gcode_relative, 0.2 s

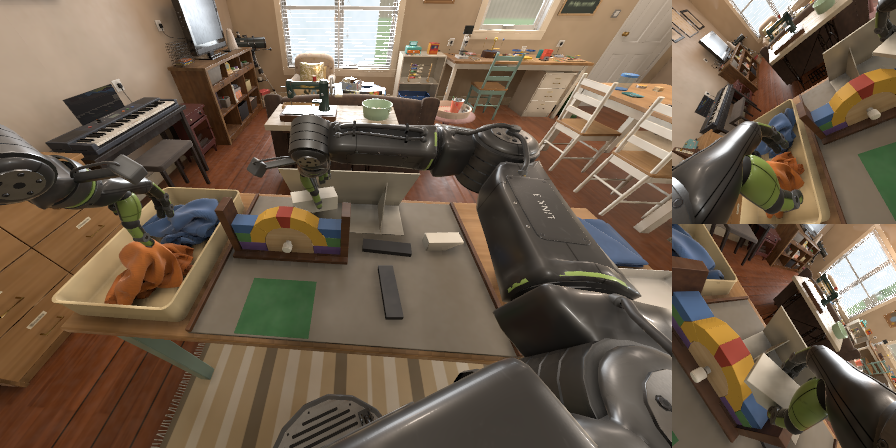R 547 -135 1026, -3 -17 -98, 100 -7 -1, 40, tips 15 18 124, 24 73 125, 7 73 125, -10 43 55, -22 42 50. L 506 196 1075, 0 2 -100, -98 19 0, 62, tips 14 -8 124, 24 -85 125, 6 -85 125, -10 -40 66, -21 -39 60. Base. Head -20 45. Camera 101 -27 1386, 66 -24 -71, -34 -94 0

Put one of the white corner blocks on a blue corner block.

T1 G91 G1 X7.5 Y-1.9 Z-22.1 A-0.1 B-0.2 C-9.8 S25.4
T1 M100 (thumb) 1.0 -0.1 0.2
T1 M100 (middle) -0.6 0.7 0.9
T2 G91 G1 X0.0 Y0.0 Z0.0 A0.0 B0.0 C0.0 S62.3
